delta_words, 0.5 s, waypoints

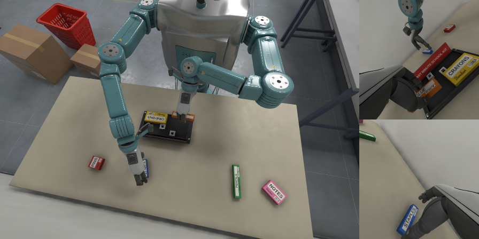R -174 693 107, 0 100 0, 16 0 -99, 93, tips 15 -7 124, 21 101 126, 4 101 125. L -10 661 326, -1 100 0, 21 0 98, 20, tips 15 -28 124, 21 -63 126, 4 -64 126. Base. Camera 745, -3 91 42, 100 4 0

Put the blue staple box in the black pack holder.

R right 0 close 1t500500500i500500500m500500500 L left 24 down 19 away 8 ccw 3 close 15t501489497i500508498m500504499 B500500500
